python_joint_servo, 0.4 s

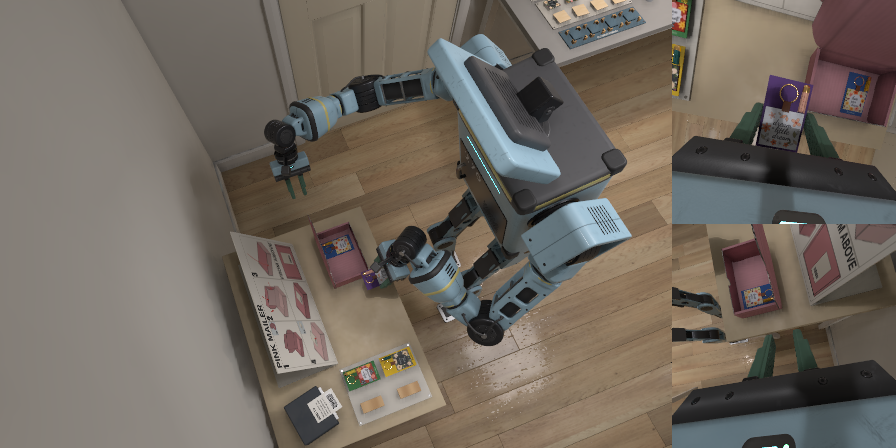R joints 62 35 -36 73 80 -92 -67, 551 -253 177, 2 51 -86, 100 -2 1, 26. L joints 43 16 -52 117 17 -108 57, 412 73 126, 39 1 -92, -1 -100 -1, 57. Torso joints 499. Base. Camera 615 459 1576, -9 -38 -92, -93 35 -5
right.servo_j([1.087, 0.618, -0.629, 1.283, 1.393, -1.608, -1.175])
right.gripper.move(0.026)
left.servo_j([0.745, 0.281, -0.915, 2.038, 0.289, -1.888, 0.998])
left.gripper.move(0.057)
torso.move(0.499)
base.move(0.000, 0.000, 0.000)

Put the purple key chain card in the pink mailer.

right.servo_j([1.087, 0.618, -0.629, 1.280, 1.394, -1.607, -1.178])
left.servo_j([0.775, 0.215, -0.937, 1.931, 0.267, -1.850, 0.993])
left.gripper.move(0.051)
